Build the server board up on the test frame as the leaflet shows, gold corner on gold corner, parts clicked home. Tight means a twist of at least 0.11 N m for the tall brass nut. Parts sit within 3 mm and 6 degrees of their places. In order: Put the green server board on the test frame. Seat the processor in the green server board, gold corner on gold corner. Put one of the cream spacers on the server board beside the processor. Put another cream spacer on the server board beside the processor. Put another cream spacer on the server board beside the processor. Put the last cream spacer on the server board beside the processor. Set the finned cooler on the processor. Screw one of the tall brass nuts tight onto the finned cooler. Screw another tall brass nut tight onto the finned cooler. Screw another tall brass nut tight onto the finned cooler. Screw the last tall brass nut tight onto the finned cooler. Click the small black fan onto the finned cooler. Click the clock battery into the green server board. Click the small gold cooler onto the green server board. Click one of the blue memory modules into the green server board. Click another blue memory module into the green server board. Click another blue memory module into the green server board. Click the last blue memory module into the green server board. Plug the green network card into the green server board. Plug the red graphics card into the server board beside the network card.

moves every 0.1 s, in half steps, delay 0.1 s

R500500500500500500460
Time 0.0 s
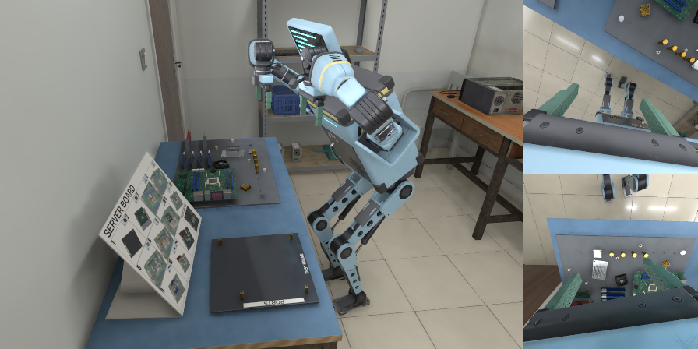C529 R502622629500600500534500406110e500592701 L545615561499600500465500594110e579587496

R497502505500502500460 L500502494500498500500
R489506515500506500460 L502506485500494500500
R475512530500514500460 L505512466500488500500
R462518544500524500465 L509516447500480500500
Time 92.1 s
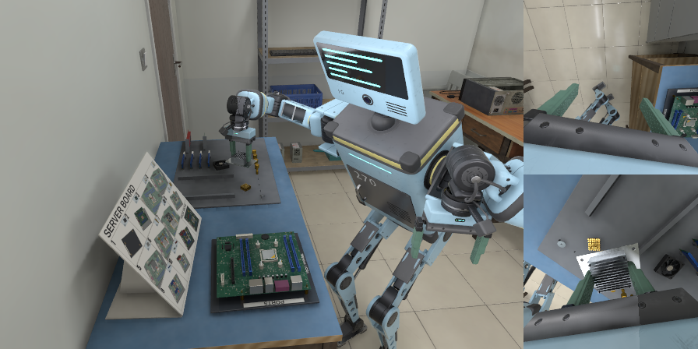C529 R481659565500600500415500552057e509627630 L599635399500600500401500516110e668614391

R524496391500530500500
R524494391500530500500e437506409
R524494391500530500500e444498406
R523494392498530501500e453490403
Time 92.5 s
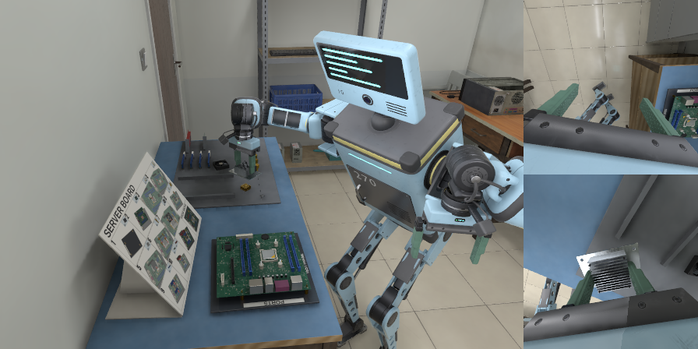C529 R486659541500600501429500570057e495629609 L599635399500600500401500516110e668614391

R523496392498530501500e461478404
R524494391500530500500e468468403
R524494394499528498500e478460405
R524496394500528500500e484468403
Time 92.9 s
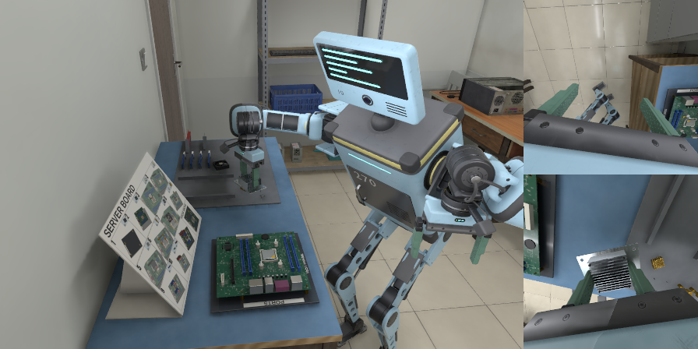C529 R491658517500600501446500584057e488623588 L599635399500600500401500516110e668614391

R524496391498528501500e490478394
R524496391498526501500
R524494391500524500500
R523496392500524500500
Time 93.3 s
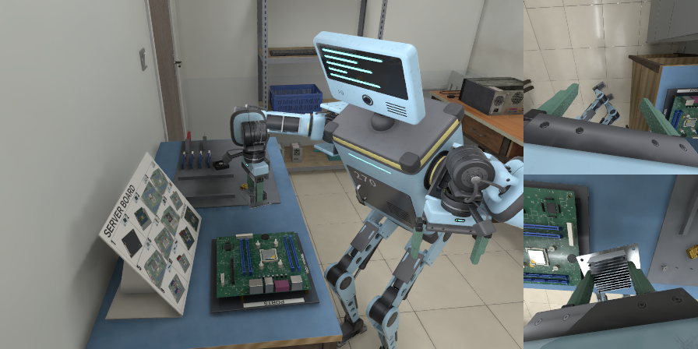C529 R496657493500600500464500593057e487619564 L599635399500600500401500516110e668614391

R523494392498522501500
R523494392497520500500
R523496395497518500500
R521498402498516501500
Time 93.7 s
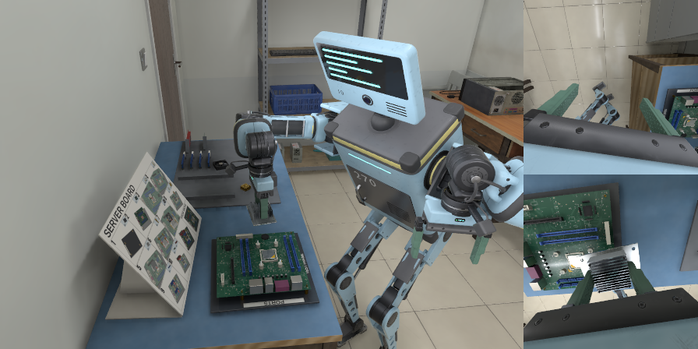C529 R501656470501600500480500598057e493617541 L599635399500600500401500516110e668614391

R518508420498512501500
R514522440498508501500
R505542464500504500500
R501554480
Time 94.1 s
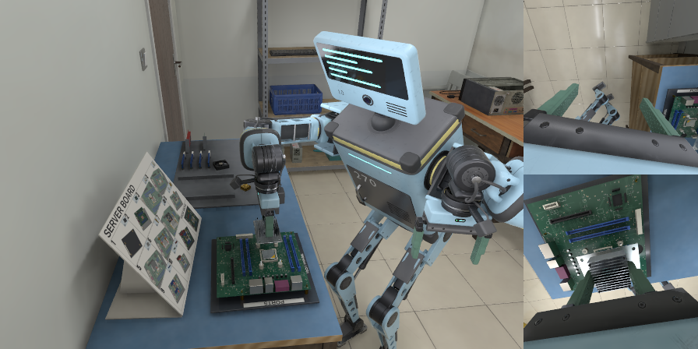C529 R505659454500600500488500599057e499619528 L599635399500600500401500516110e668614391

R502548493
R502532499
R498514501
hold
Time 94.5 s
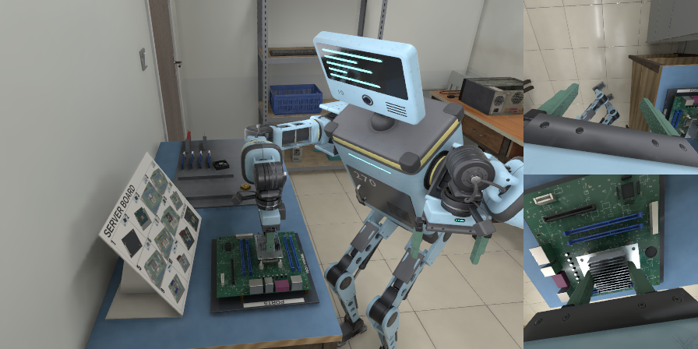C529 R505669452500600500489500599057e499623528 L599635399500600500401500516110e668614391

R500498500
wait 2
R503500500
R503504500498502501500
R503506500
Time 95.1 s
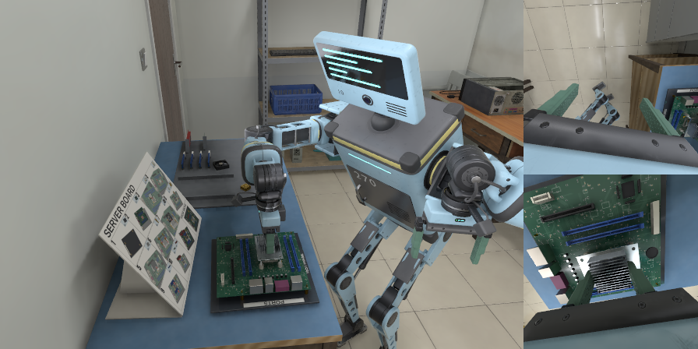C529 R505669452500600500489500599057e499623528 L599635399500600500401500516110e668614391

R501508502
R500508500
R500508500
R500508500
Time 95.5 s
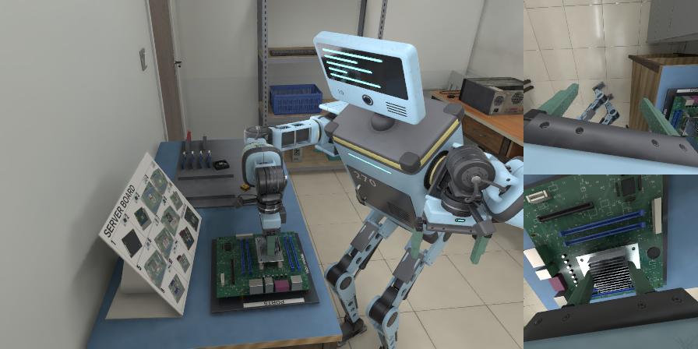C529 R506671452500600500489500599057e498624528 L599635399500600500401500516110e668614391

R500508500
R500508500
R500508500
R500508500
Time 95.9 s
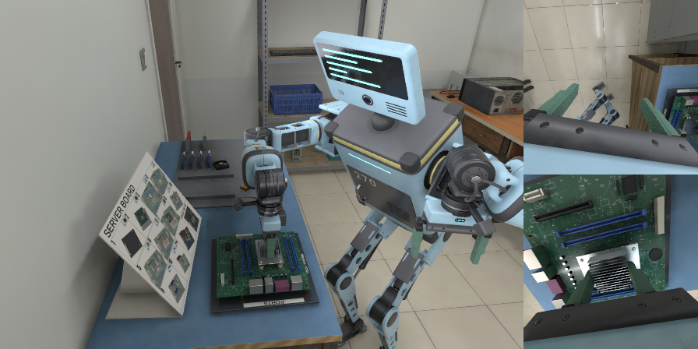C529 R506673452499600500489500599057e498625528 L599635399500600500401500516110e668614391

R500506500
hold
hold
R500502500500500500510
R500502500500500500509
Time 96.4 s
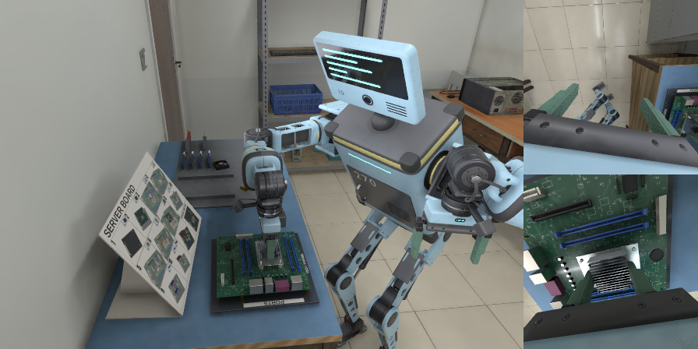C529 R505674452500600500489500599057e498626528 L599635399500600500401500516110e668614391

hold
hold
R500494500
R500482500
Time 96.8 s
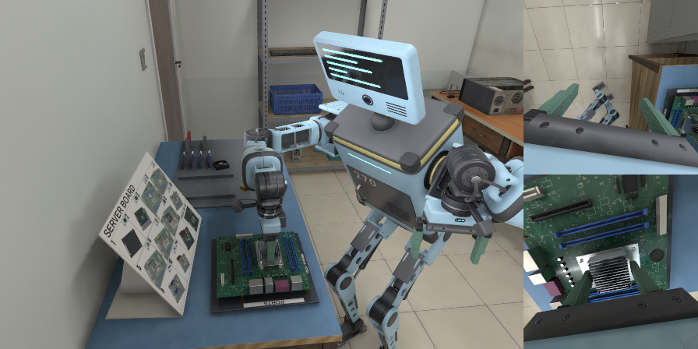C529 R506674452500600500489500599066e498626528 L599635399500600500401500516110e668614391

R498470507500498500500
R493464517
R485468540500494500500
R476474569500488500500
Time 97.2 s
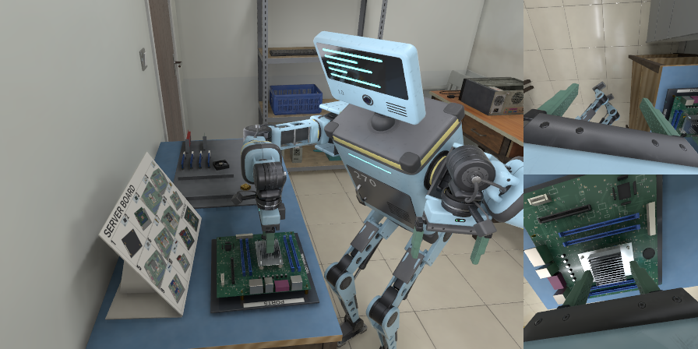C529 R505668455499600500488500599066e498623530 L599635399500600500401500516110e668614391

R470480590500482500500
R468486600500478497500e464492595
R470492603502474499500
R472494604502472499500
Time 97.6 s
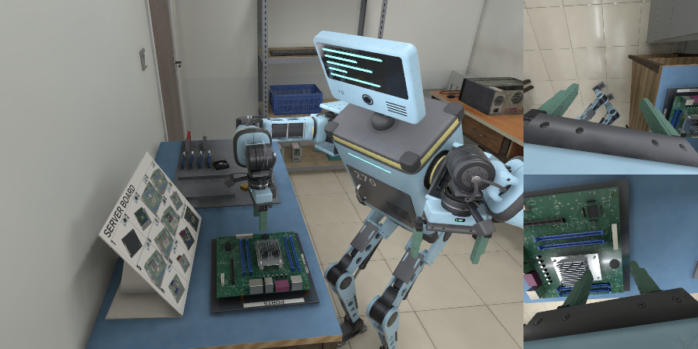C529 R498663478500600499471501596066e489621553 L599635399500600500401500516110e669614391

R474496607502470499500
R477496608500468500500
R480498608500466500500
R481498609502464499500
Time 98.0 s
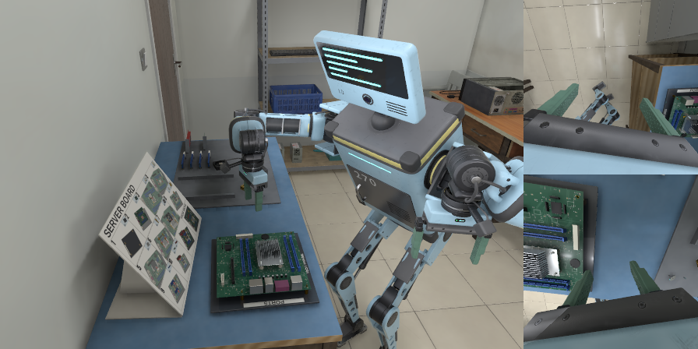C529 R493663501500600499449501586066e486623576 L599635399500600500401500516110e669614391

R484498607502464499500
R487500610502464499500
R490502610502464499500
R493500610500464500500
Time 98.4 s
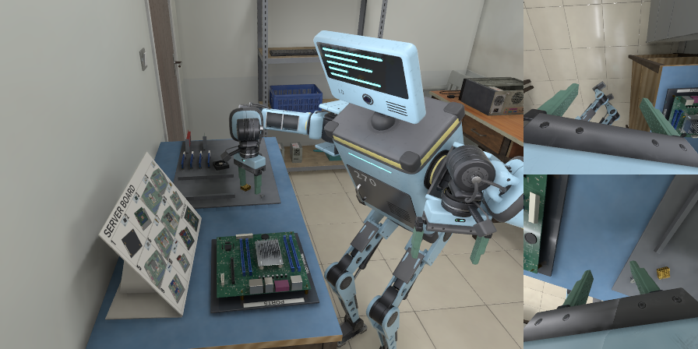C529 R490663522500600499430501571066e489624594 L599635399500600500401500516110e669614391

R497500609500466500500
R498502608502466499500
R503504609502466499500
R504504608500468500500
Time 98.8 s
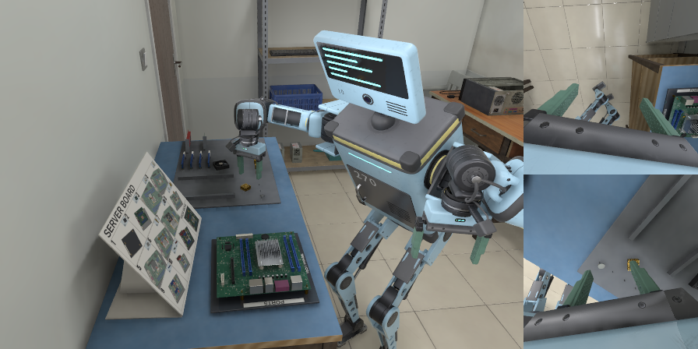C529 R490663546501600499414501550066e499626617 L599635399500600500401500516110e669614391

R507506608501470502500
R510510608503472500500
R511512607502474499500e593504576
R511516604500476500500e598510566
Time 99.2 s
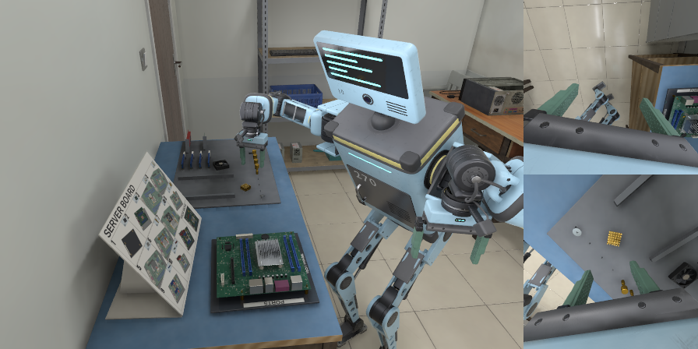C529 R492665573500600500404500528066e523626641 L599635399500600500401500516110e668614391

R512520593500480500500
R512524572500486500500
R510526547502492499500
R505524527
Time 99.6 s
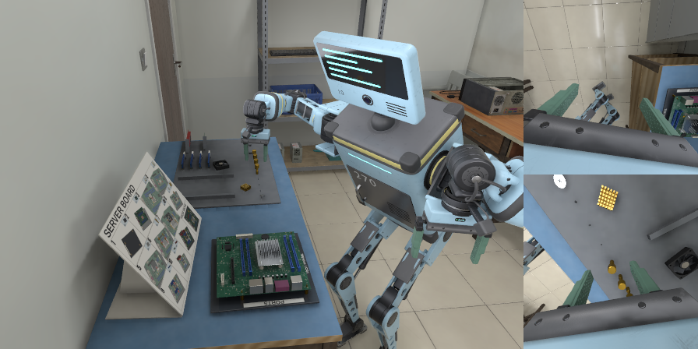C529 R495670589500600500401500517066e540627650 L599635399500600500401500516110e668614391

R502518511
R501508504
hold
hold
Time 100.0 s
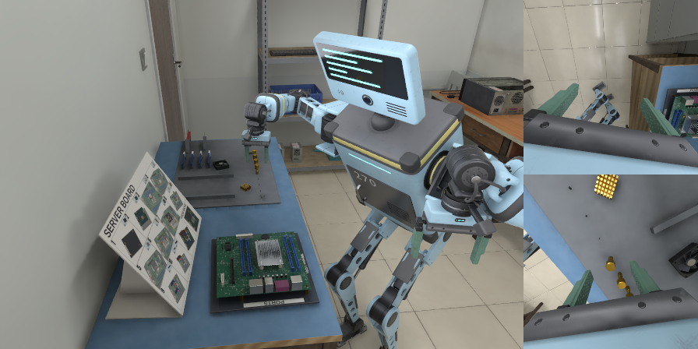C529 R495673590501600500401501517066e541627651 L599635399500600500401500516110e668614391

R500512500501498502478
R500524500
R500528500
R500526500498500501500
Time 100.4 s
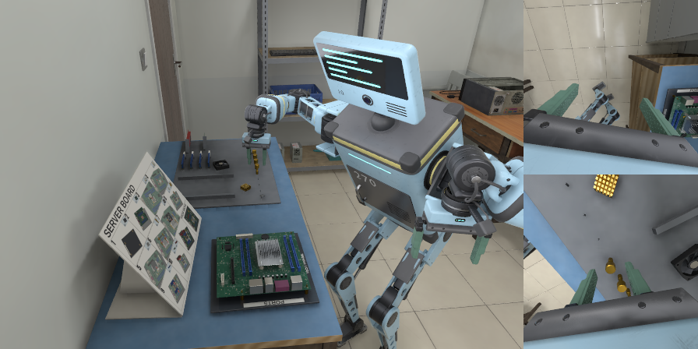C529 R495677590500600501401500516044e542627651 L599635399500600500401500516110e668614391

R500516500
hold
hold
R500500500500500500460
R500500500500500500460
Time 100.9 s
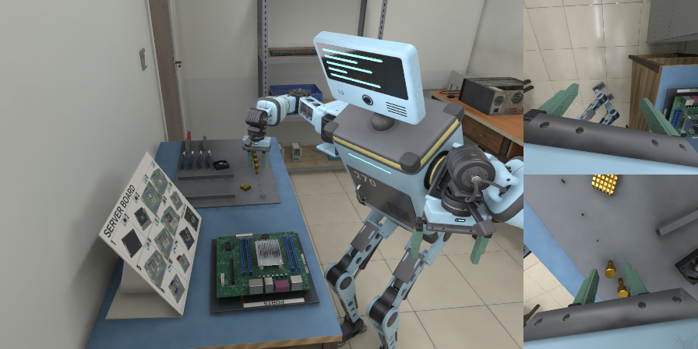C529 R495679590500600500401500516044e542627651 L599635399500600500401500516110e668614391

R500500500500500500463
hold
hold
hold
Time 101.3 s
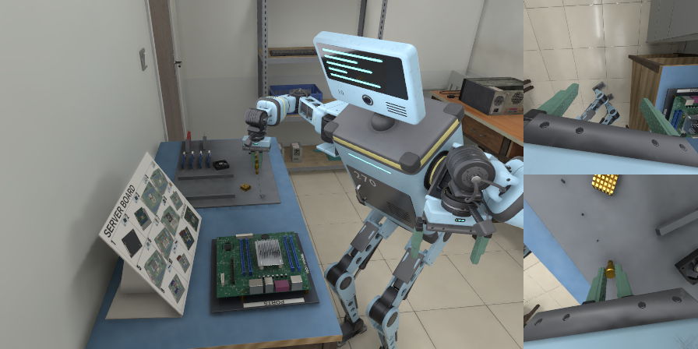C529 R495679590499600500401499516016e542627651 L599635399500600500401500516110e668614391

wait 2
R500494500
R500490500
R499484498e497506500
R499478498e496506498
R500474500e495502497
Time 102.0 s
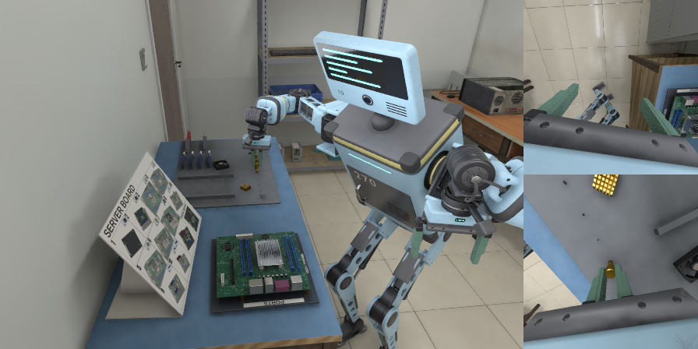C529 R495676590499600500401499516016e542627651 L599635399500600500401500516110e668614391

R500470494e488504495
R502460472500496500500
R502454448502490499500
R502458421502484499500
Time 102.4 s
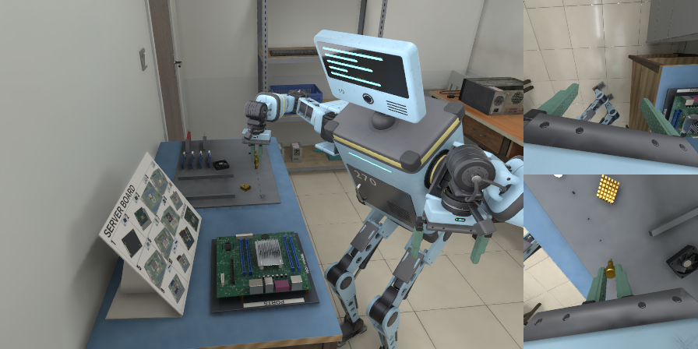C529 R496668586499600500401499514016e535627648 L599635399500600500401500516110e669613391

R502464402500480500500
R503474394500474500500
R503478391499472498500
R504484393499470498500
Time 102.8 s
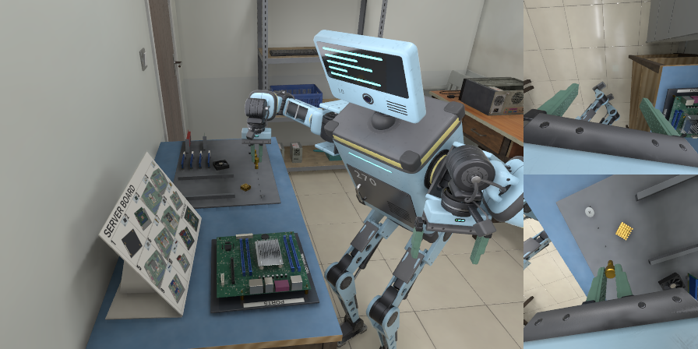C529 R496661565500600501400500497016e513625634 L599635399500600500401500516110e669613391

R506486391500466500500
R504488393498464501500
R503490394497464500500
R503492397499464498500
